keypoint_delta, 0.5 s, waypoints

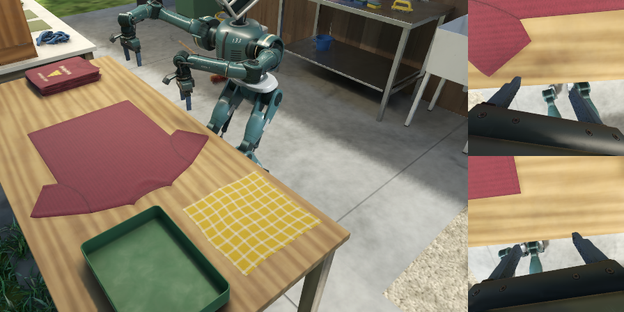R -518 758 1739, 0 100 0, -73 0 69, 93. L -219 822 1425, 0 100 0, -38 0 93, 89. Base. Camera 926, 0 62 78, 100 0 0

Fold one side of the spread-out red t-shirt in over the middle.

R471499471489499502509499493 L520507461538500497464500505 B500500500
